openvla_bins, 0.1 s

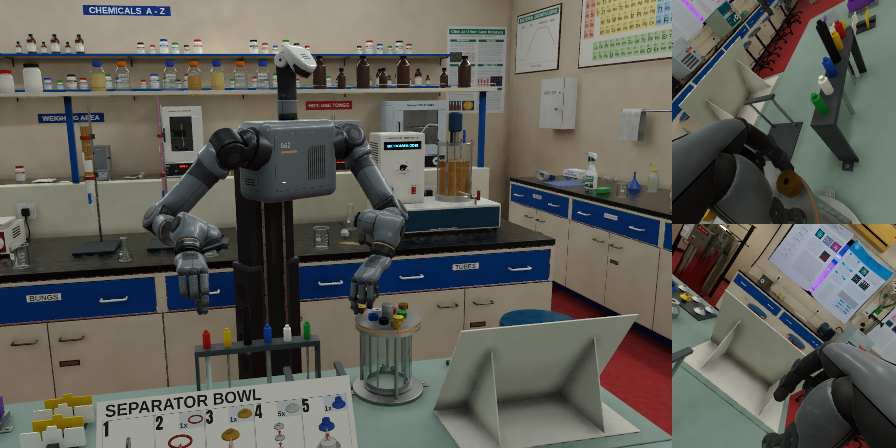R -301 186 1309, 10 98 -14, 23 -16 -96, 19, tips 17 22 123, 26 71 125, 6 43 75, -13 40 67. L 75 215 1540, 1 98 19, 56 -17 81, 20, tips 17 -22 124, 26 -73 125, 6 -43 74, -13 -40 66. Base. Camera 730, -2 -98 -20

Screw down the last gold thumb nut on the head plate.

128 128 128 128 128 128 50 128 128 128 128 128 128 128 128 128 128 128 128 123 127 132 128 128 128 50 128 128 128 128 128 128 128 128 128 128 128 128 128 128 128
